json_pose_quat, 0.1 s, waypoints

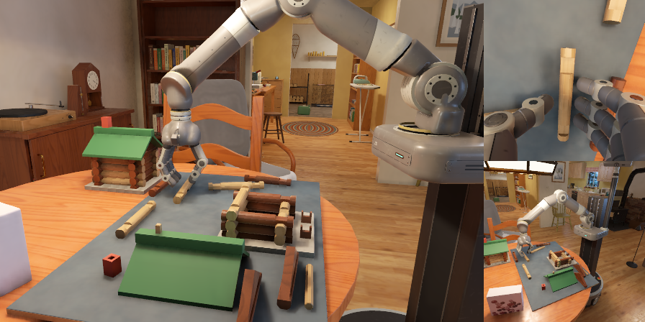R 686 -186 71, -1 -1 -100, 99 -14 -1, 29, tips 0 -28 175, 30 26 178, 0 25 178, -30 25 178. Base. Camera 566 832 404, -6 -96 -27, -100 5 2
{"arm": {"position": [0.686, -0.186, 0.071], "rotation": [0.001, -0.755, -0.656, 0.006], "gripper": 0.029, "thumb": [0.000, -0.028, 0.175], "index": [0.030, 0.026, 0.178], "middle": [0.000, 0.025, 0.178], "ring": [-0.030, 0.025, 0.178]}, "base": [0.000, 0.000, 0.000]}

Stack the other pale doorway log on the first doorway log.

{"arm": {"position": [0.690, -0.186, 0.070], "rotation": [-0.001, -0.754, -0.657, 0.005], "gripper": 0.028, "thumb": [0.000, -0.027, 0.175], "index": [0.030, 0.025, 0.178]}, "base": [-0.001, 0.000, 0.000]}
